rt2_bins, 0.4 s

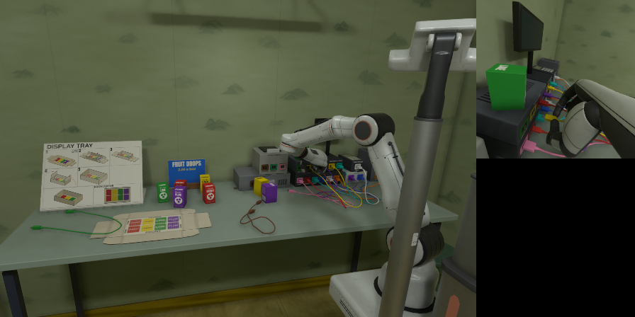R 732 -8 920, 43 -22 -88, -6 -98 21, 0, tips 25 51 154, 28 79 157, 9 64 88, -15 62 78, -32 60 71. Base. Camera -563 670 1391, 94 -21 -27, -21 -98 1

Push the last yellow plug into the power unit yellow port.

0 134 126 129 130 126 119 255 128 128 128 128 128 128 128 128 128 128 128 130 128 128 128 128 128 128
